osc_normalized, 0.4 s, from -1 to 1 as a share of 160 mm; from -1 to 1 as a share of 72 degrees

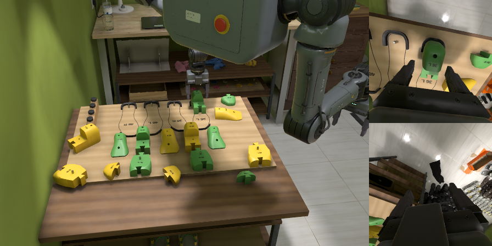R 425 -277 162, 0 0 -100, 0 -100 0, 94. L 329 383 88, 0 0 -100, 76 -65 1, 78. Base. Camera -768 -568 892, 61 57 -55, 68 -73 -1

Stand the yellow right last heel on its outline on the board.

[0.000, 0.000, 0.000, 0.000, 0.000, 0.000, -1.00, -0.477, -0.345, 0.179, 0.000, 0.000, 0.000, -0.65, 0.000, 0.000, 0.000]
